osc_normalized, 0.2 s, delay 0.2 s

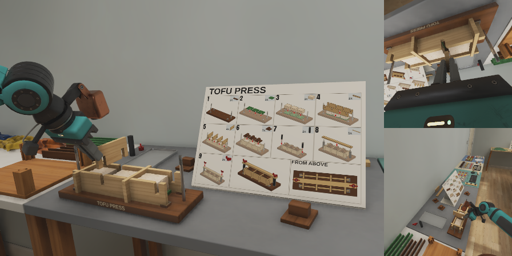R 489 -143 983, 58 11 -81, -17 98 0, 9. Base. Camera 126 -773 1185, 75 63 -22, 63 -77 -7

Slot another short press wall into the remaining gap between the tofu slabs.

[0.003, -0.002, -0.006, 0.003, -0.003, 0.012, 1.00, 0.000, 0.000, 0.000]
